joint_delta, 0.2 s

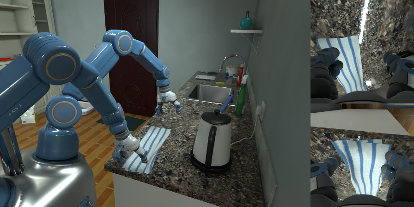R joints -59 62 11 104 -61 30 -59, 244 291 50, 25 20 -95, -97 5 -25, 80, tips 0 -52 116, 16 51 118, -15 50 117. L joints 50 25 -20 86 19 48 101, 280 648 123, 24 -1 -97, 97 0 24, 80, tips 0 52 116, 15 -51 117, -15 -51 118. Torso joints 250. Camera 571 -297 551, -34 87 -36, 93 37 2

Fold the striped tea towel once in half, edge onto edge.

R485511482504482478527501t500500500i500500500m500500501 L500500500501500500499499t500500500i500500500m500501500
